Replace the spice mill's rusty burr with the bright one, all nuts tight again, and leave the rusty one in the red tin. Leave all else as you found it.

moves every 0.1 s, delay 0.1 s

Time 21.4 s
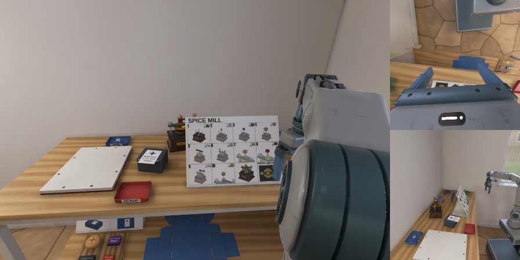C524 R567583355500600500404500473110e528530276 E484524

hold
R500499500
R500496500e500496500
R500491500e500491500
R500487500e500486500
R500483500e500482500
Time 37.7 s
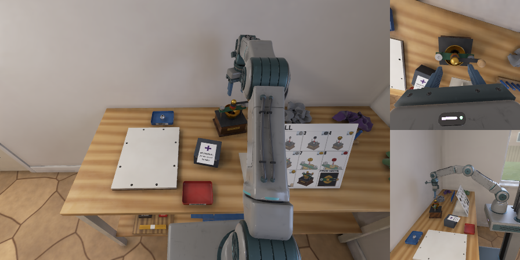C549 R546645432500600500594500535046e539565346 E497549

R500532500
R501524500
R500516500
R500507500
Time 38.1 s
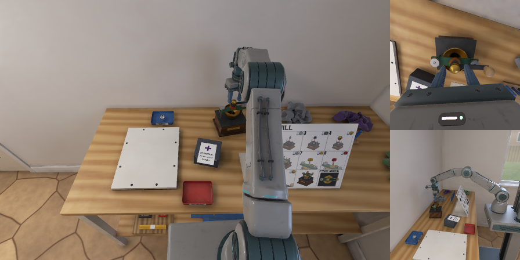C549 R546656432499600500594501535043e539569348 E497549

R500503500
R500500500
hold
hold
hold
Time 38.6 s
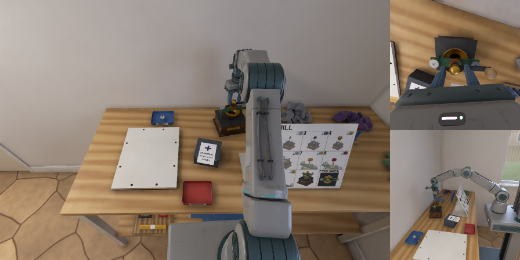C549 R546657432499600500594500535043e539570348 E497549

R500500500500500500460
R500500500500500500460
R501500500500500500475
hold
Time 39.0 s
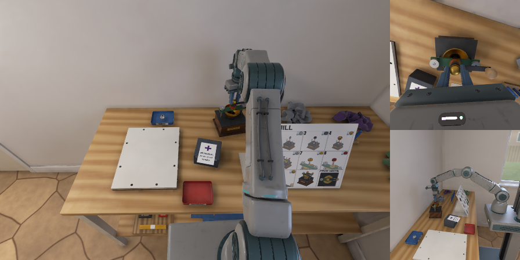C549 R546657432499600500594501535024e539570348 E497549

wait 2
R500500500500475500500
R500500500501450499500
R500499500501437500500e516500499
R500499500500436500500
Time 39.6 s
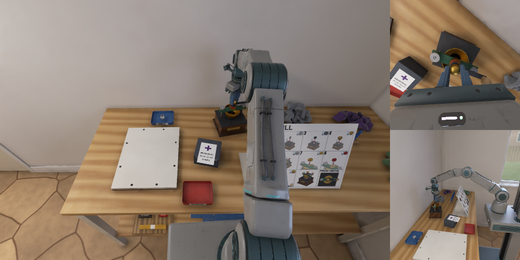C549 R546657432500600500570500571023e541570348 E497549

R500499500500436500500
R501499500501436500500
R501499500501436500500
R501499500501435500500e516503499
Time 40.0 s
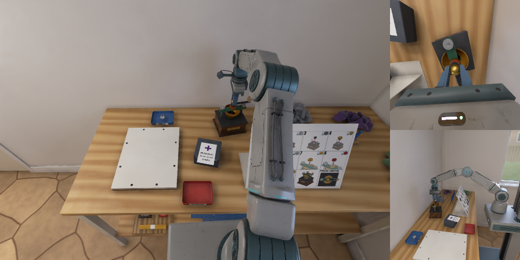C549 R546657432500600500488500599023e547570348 E497549

R501499500501435500500
R501499500501436500500
R501499500501436500500
R501499500501436500500
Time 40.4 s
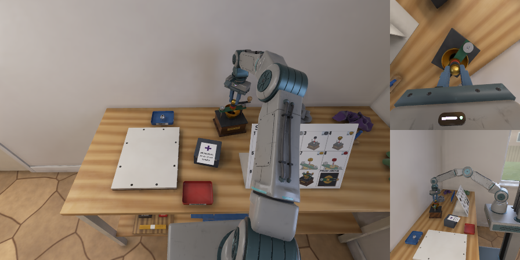C549 R546657432500600500415500552023e552572347 E497549

R500499501501436500500e515505498
R500499501501436500500
R500499501501436500500
R501499501501436500500
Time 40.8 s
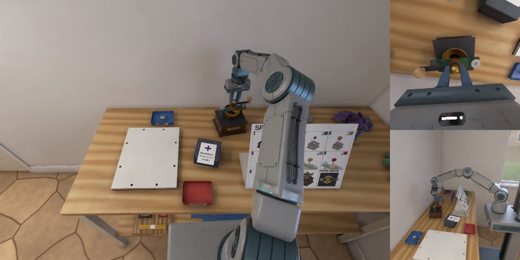C549 R546658432500600500406500466023e557574347 E497549

R501499501501435500500
R501499501501435500500
R501499501501436500500e513508499
R501499501501436500500
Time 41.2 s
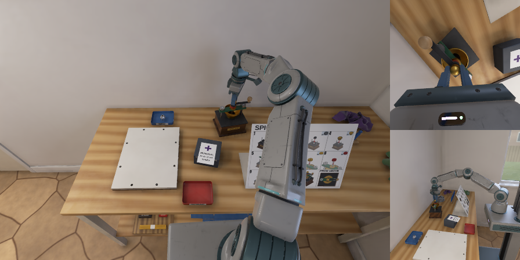C549 R546658432500600500468500405023e561577347 E497549

R501499501501436500500
R501499500501440500500
R501499500501461500500
R501499500501484500500
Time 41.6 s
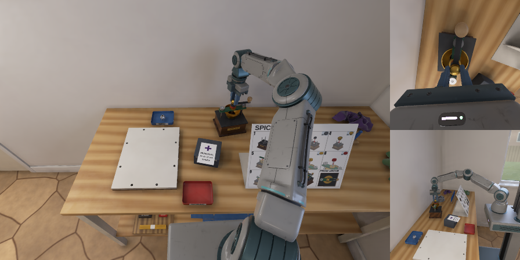C549 R546658432500600500550500413023e565580347 E497549

R500499500501497500500
hold
hold
R501499500501500500514
hold
